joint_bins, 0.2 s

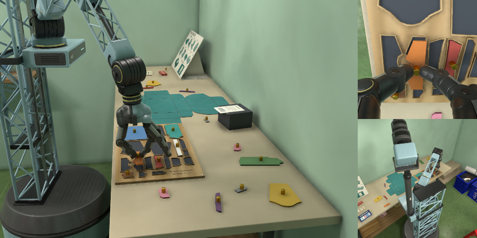R joints 60 58 9 78 -7 42 -59, 530 -653 49, 6 0 -100, 99 14 6, 7, tips 0 -17 175, 30 95 176, 0 13 177, -30 98 176. Torso joints 551. Base. Camera 649 -1738 582, 2 93 -36, 100 -2 0

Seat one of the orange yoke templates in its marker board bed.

128 130 128 127 128 126 128 0 128 128 128 128 128 128 128 128 128 128 128 128 128 128 128 128
